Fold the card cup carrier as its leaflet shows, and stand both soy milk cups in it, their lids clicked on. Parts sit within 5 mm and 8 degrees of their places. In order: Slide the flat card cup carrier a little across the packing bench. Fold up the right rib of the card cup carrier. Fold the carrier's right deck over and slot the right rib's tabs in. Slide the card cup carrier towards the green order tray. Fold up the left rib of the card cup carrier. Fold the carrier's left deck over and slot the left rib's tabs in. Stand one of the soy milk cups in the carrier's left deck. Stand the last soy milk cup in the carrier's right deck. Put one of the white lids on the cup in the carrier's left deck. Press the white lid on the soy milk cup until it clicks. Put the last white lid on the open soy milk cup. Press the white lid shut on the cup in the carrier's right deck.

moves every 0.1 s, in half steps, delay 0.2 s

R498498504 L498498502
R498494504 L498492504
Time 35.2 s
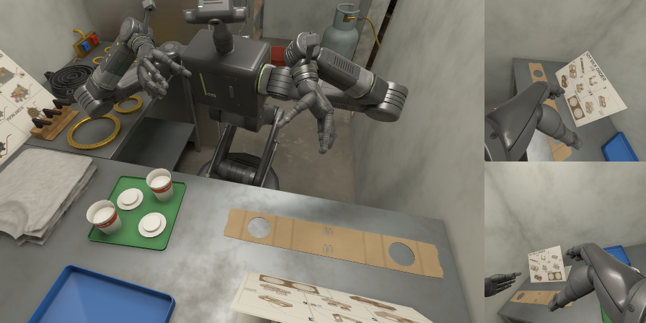C550 R459601401582539459467474409096t515488623i521606624m504606625r487607622l472604602e373647441 L537615363450547427413473542096t515512623i521394624m504394625r487393622l472396602e604625408

R500482506498500500500e504488504 L500482506e502486504
R500468508e506476510 L500468508498500500500e502474506
R500458508e507466516 L500458508e502464506
R500452506e507462516 L500450506e498460502
R498442502e509452514 L498440502e494454498
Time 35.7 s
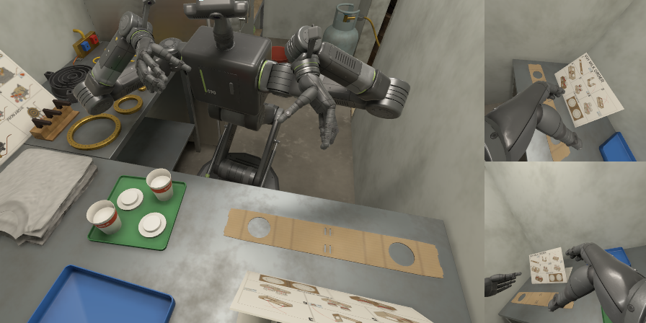C550 R459595402582539459467473409096t515488623i521606624m504606625r487607622l472604602e374642442 L537609364450546426413473542096t515512623i521394624m504394625r487393622l472396602e604620409

R498450502e507458514 L498450502500500500500e496458498
R498458502e507466516 L498458502e498462502
R498460502e505466516 L498458502e500460504
R498458502e505464514 L498456502e500458504
R496460500e505466514 L498458500e500462504
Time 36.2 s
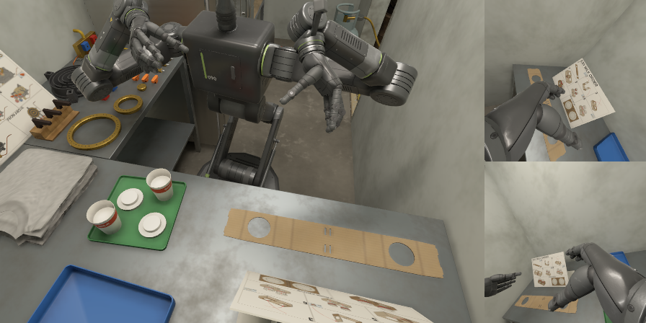C550 R459582402582539459467473409096t515488623i521606624m504606625r487607622l472604602e376631446 L537596364450546426413473542096t515512623i521394624m504394625r487393622l472396602e604608409

R496460500e505466514 L496460500e498462502
R496458500e505464512 L496458500e498460502
R498458500e504464510 L498458500e498462500
R498458500e506462510 L498456500e496462500
R498458500e504462510 L498456500e498460500
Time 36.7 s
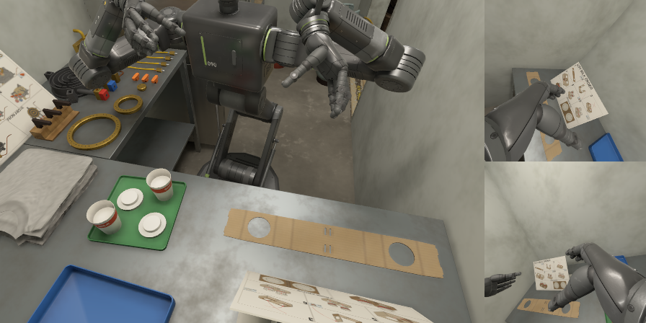C550 R459571402582539459467473409096t515488623i521606624m504606625r487607622l472604602e377621449 L537585364450546426413473542096t515512623i521394624m504394625r487393622l472396602e603598410

R496458500e504462508 L496456502e498458500
R496462500e504466506 L496462502e498462502
R496464500e506468504 L498464500e498466500
R496468500e506472506 L498468498e500468502
R498476500e504478508 L498474500502500500500e504466506
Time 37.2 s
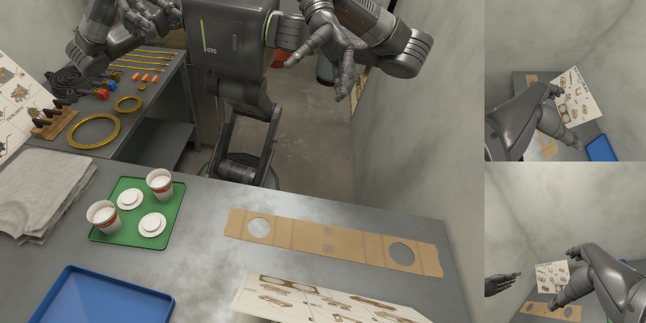C550 R459561401582539459467473409096t515488623i521606624m504606625r487607622l472604602e379611451 L537575364450546426413473542096t515512623i521394624m504394625r487393622l472396602e603588410

R498488500e506490504
L498496502
hold
hold
hold
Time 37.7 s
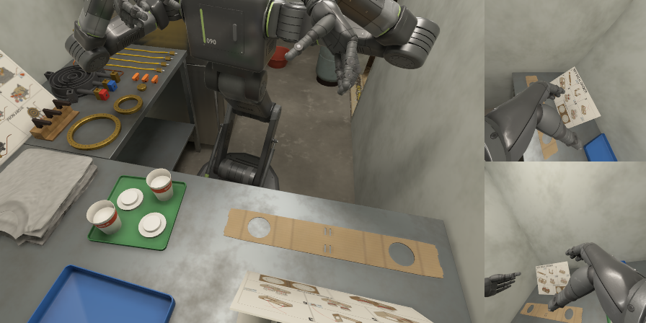C550 R459558401582539459467473409096t515488623i521606624m504606625r487607622l472604602e380609452 L537572363450547427413473542096t515512623i521394624m504394625r487393622l472396602e604583411

hold
B503505506
B511515521
R502498498502500500500 B520528538
B526539552
B529545558
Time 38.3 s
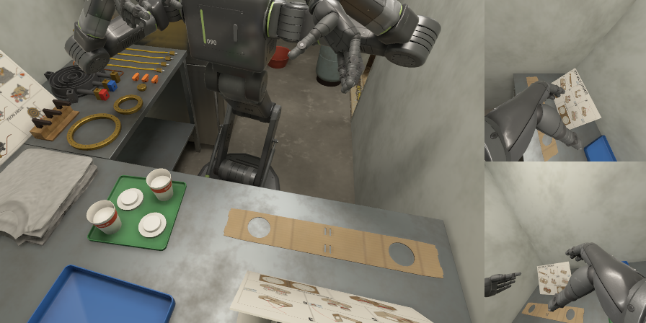C550 R463558398584538462471473408096t515488623i521606624m504606625r487607622l472604602e386609440 L543571363453546424412474538096t515512623i521394624m504394625r487393622l472396602e612583411

L508502492500500500500 B529544558
B526538550
B518527536
B509513518
hold
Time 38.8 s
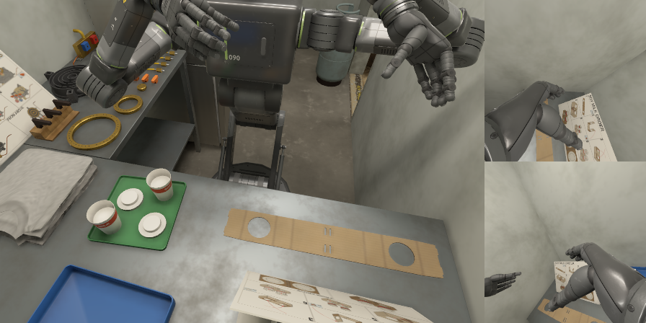C550 R501558369589540480490475404096t515488623i521606624m504606625r487607622l472604602e411609400 L585573351469547417406473520096t515512623i521394624m504394625r487393622l472396602e639583415

hold
hold
hold
hold
hold
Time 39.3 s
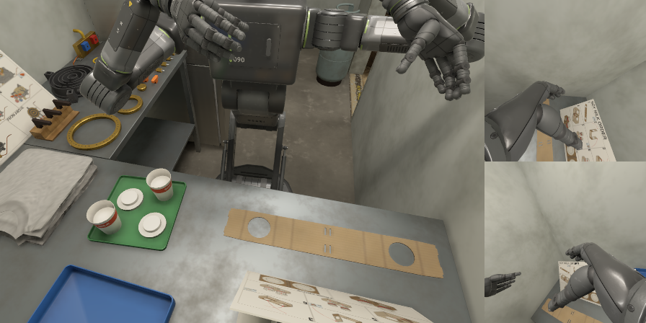C550 R500558370590539481491474404096t515488623i521606624m504606625r487607622l472604602e412609399 L585571354471546416405474519096t515512623i521394624m504394625r487393622l472396602e640583415

hold
hold
hold
hold
E496504
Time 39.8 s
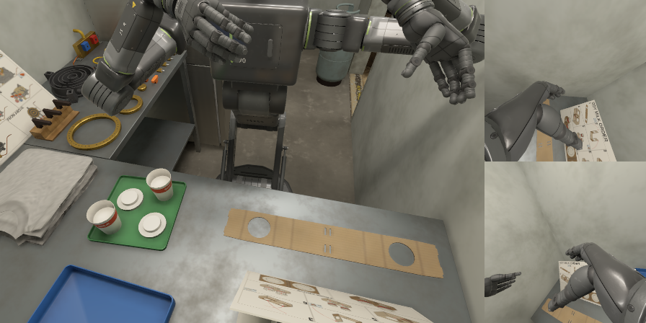C550 R502558369590539481491474404096t515488623i521606624m504606625r487607622l472604602e413609399 L587572353471546416405474518096t515512623i521394624m504394625r487393622l472396602e640583415

E478522
E452548
E433567
E433567
E455545
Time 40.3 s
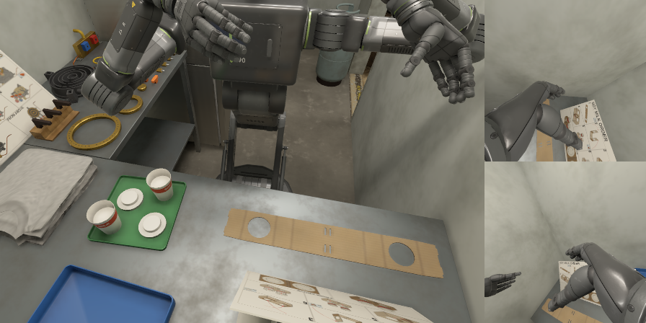C550 R502558369590539481491474404096t515488623i521606624m504606625r487607622l472604602e413609399 L587572353471546416405474518096t515512623i521394624m504394625r487393622l472396602e640583415

hold
hold
hold
hold
hold
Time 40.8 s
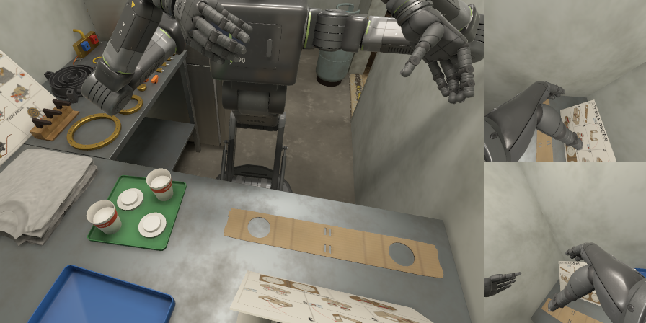C550 R502558369590539481491474404096t515488623i521606624m504606625r487607622l472604602e413609399 L587572353471546416405474518096t515512623i521394624m504394625r487393622l472396602e640583415

hold
R498504500500500502500t500503501i500497501m500497500r500497500l500498501 L498504500502500504500t500497501i500503501m500503500r500503500l500502501
R500510498498498504500t500508501i500492501m500491500r500491500l500494503 L498514498505498510500t500492501i500508501m500509500r500509500l500506503
R504524496497496508500t500512501i500489501m500488500r500488500l500492504 L497528494510496519500t500488501i500511501m500512500r500512500l500508504
R507536491495494513500t500512500i500488500m500488500r500488500 L495544490515492531500t500488500i500512500m500512500r500512500
R513552487492492519500t500511500i500489500m500488500r500488500l500495502 L497562486522488542500t500489500i500511500m500512500r500512500l501505502
R514564482490490525500t500512500i500489500m500488500r500488500l501492503 L496574484525484550500t500488500i500511500m500512500r500512500l501507503
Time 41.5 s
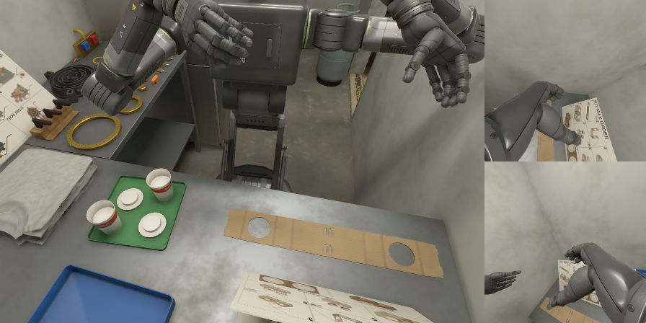C550 R503562369588543482494472404082t515498624i521595626m504596625r488596622l472597606e412611400 L587577352468548418408463515082t515502625i521405626m504404625r488404622l472403606e641585417

R518578480489488529500t500513500i500489500m500488500r500488500l501488503 L496586482530478557500t500487500i500511500m500512500r500512500l500512503
R522588478487486531500t500512500i500489500m500488500r500488500l500485502 L494592482534474561500t500488500i500511500m500512500r500512500l500515502
R526596477487484535500t500510500i500488500m500488500r500488500l500487500 L494594482536468561500t500490500i500512500m500512500r500512500l500512500
R526598477485482536500t500509500i500488500m500488500r500488500l500490499 L494590482538464557500t500491500i500512500m500512500r500512500l500509499
R526598475483480536500t500509500i500487500m500488500r500488500l500490500 L492588483538460555500t500491500i500513500m500512500r500512500l500510500
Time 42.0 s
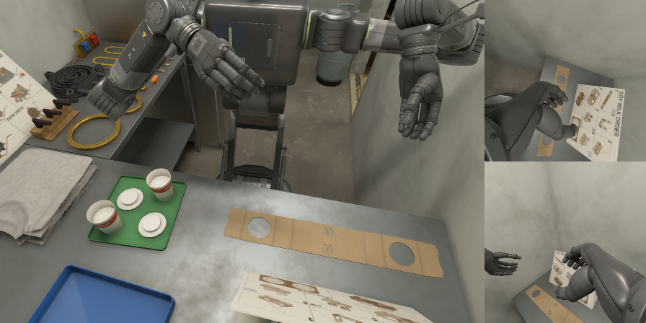C550 R508583363576563486513464408045t515517624i521577626m504576625r488576622l472580610e412618402 L586599347458550424439423483045t515483624i521423626m504424625r488424622l473420610e643590422

R524600476483480536500t500510500i500494500m500495500r500495500l500490500 L492586485537456553500t500490500i500506500m500505500r500505500l500512500
R524600478483480536500t500500499r500496500l500495500 L492584485539454548500t500500499r500504500l500506500
R526600477483478536500t501508498i500493498m500496499l500496500 L492582485539452546500t501492498i500507498m500504499l500504500
R526600477481476536500t500502500i500498500m500497500 L492580485540450542500t500498500i500502500m500503500
R528600477481474534500 L492578485540448540500m500502500
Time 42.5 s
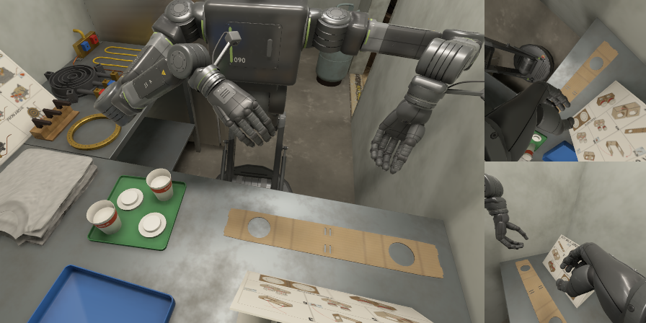C550 R515611357554583488543460419022t515527624i521564626m504565625r488564622l472567609e415623403 L585624342463557427496420440022t515473624i521436626m504435625r488436622l472434609e643594421

R526600477481472534500t500501500i500499500m500499500e521504490 L492578485542446538500t500499500i500501500m500501500e492512483
R526600479479472534500t501512497i500493498m500496499e523500488 L492576483542444534500t501488497i500507498m500503499
R526600479479470534500t500501500i500501500m500501500 L492574483541442532500t500499500i500499500m500499500
R526600479479470534500m500502500 L492574485541444530500t499502501m500499500
R526600479479468532500 L492574485543442530500
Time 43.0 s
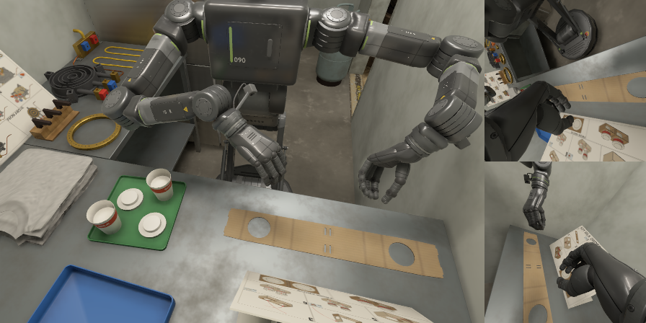C550 R522639350528594482573467440007t516536623i521557624m504560625r488563622l472565609e421625400 L584646338476573436554455429007t516464623i521443624m504440625r488437622l472435609e641599416

R524594481481468530500 L492570483541442526500
R520582484483472528500 L494566484538446522500
R517570486484476524500 L495558488534452519500
R513556491488480519500 L495546490528460515500
R510542495489484513500 L497532492521470512500
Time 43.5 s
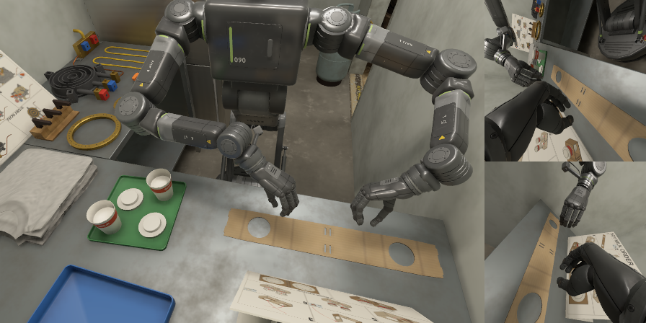C550 R528665344507595471593484468016t515532624i521562625m504562625r488563622l472565609e431626396 L583667334484589458591497459015t515468624i521438625m504438625r488437622l472435609e637606411

R506526497493490509500 L498520496513480507500
R502514498496494504500 L498510498506490503500
R502504500 L496504502502496502500
R500500502
L498496502
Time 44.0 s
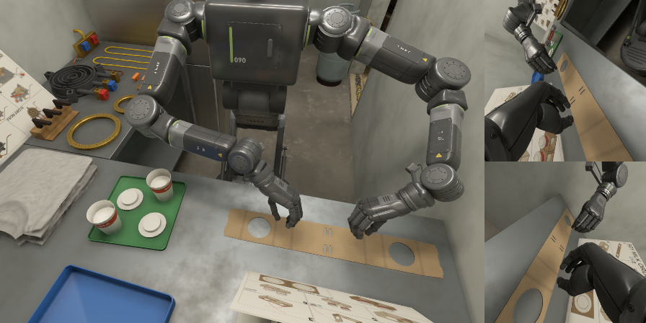C550 R530674341501594465598491480016t515532624i521562625m504563625r488563622l472565609e435627395 L582674332485594468597509480015t515468624i521438625m504438625r488437622l472435609e635609409

hold
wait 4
R496496504 L498494502
hold
hold
hold
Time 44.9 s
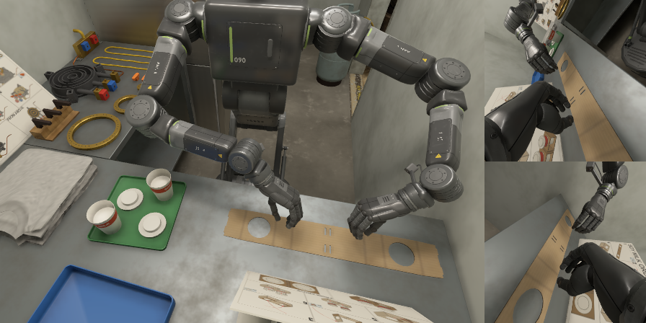C550 R530674342501594465597491480016t515532624i521562625m504563625r488563622l472565609e435627395 L582674332485594468598509480015t515468624i521438625m504438625r488437622l472435609e635608409

R498508504 L499508506
R499520506 L499522508
R499540510 L497542510
R499550510 L499552510
R499548510 L499548508500502498500
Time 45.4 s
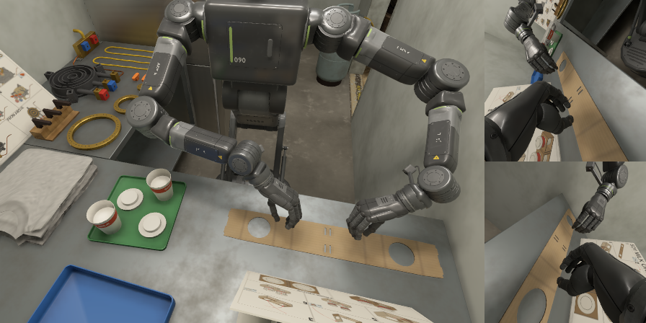C550 R530679343501594465597491480016t515532624i521562625m504563625r488563622l472565609e435629396 L582679333485594468597509480015t515468624i521438625m504438625r488437622l472435609e635610409

R499536506 L499534506
R498522504 L498520504
R498510502 L500510502
hold
L498498502
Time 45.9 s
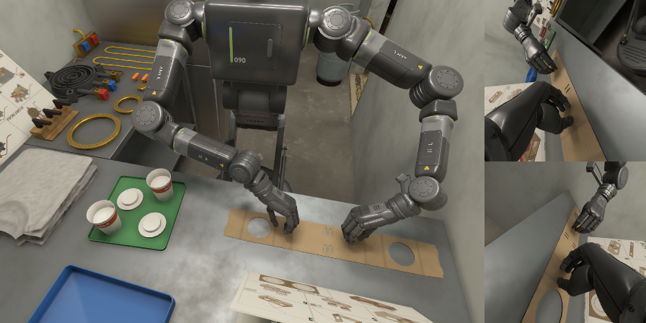C550 R530688344501594465597491480016t515532624i521562625m504563625r488563622l472565609e436634399 L582688334485594468597508479015t515468624i521438625m504438625r488437622l472435609e633614408

hold
hold
R498500500 L498498502
L498500502
R498502502500500502500 L498502502
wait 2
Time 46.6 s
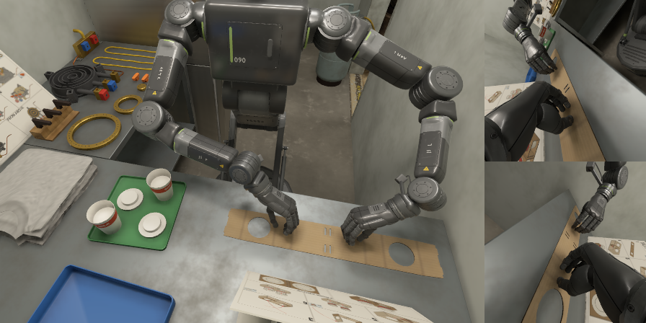C550 R530688344501594465598491480016t515532624i521562625m504563625r488563622l472565609e436634399 L582688334485594468597508479015t515468624i521438625m504438625r488437622l472435609e633614408

R498500502 L498500502
Lt500501500
hold
Rt501499501
R498502502 L498502502
R498504502e500496498 Lt501501501
R494504499500496498500 L497502506500496500500
R489504495500492500500 L493502511500492500500
R483504494500490500500 L490504517502488500500t502501500
